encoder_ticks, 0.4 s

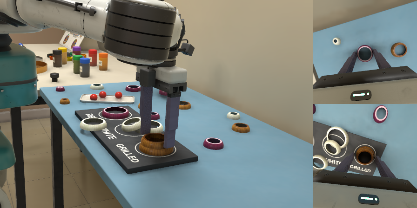R joints 65 78 -71 130 82 -89 51, 331 -320 46, 0 0 -100, 0 -100 0, 83. L joints 76 6 -71 46 62 -78 22, 667 73 25, 25 -7 -97, -26 -96 0, 66. Torso joints 379. Camera -146 -954 361, 57 77 -29, 81 -58 5
2783,2938,1241,3527,2986,1038,2628,83,2907,2119,1240,2572,2753,1158,2301,66,379

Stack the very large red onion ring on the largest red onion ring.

2813,2941,1270,3533,3029,998,2629,83,2922,2173,1222,2742,2773,1099,2391,65,380
